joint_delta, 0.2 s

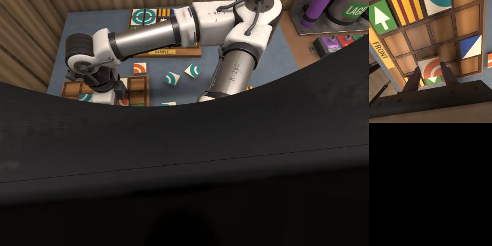R joints 36 96 -93 134 -89 84 12, 542 177 64, 2 0 -100, 100 -8 2, 49. Torso joints 631. Base. Head -6 66. Camera 229 -6 579, 40 -4 -91, -10 -99 0

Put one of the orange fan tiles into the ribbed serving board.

R479493490498493496483490 B500500500 E500500
